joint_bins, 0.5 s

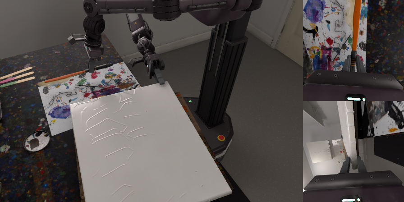R joints 64 27 -115 101 15 4 -31, 369 170 48, 12 96 -23, -3 -23 -97, 21. L joints 91 -7 -107 49 -69 1 144, 603 -53 57, 24 -2 -97, -7 -100 0, 16. Torso joints 747. Camera 752 858 763, -31 -62 -72, -90 45 -1

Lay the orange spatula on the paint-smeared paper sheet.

128 128 128 128 128 128 128 0 113 123 124 124 137 118 130 0 128
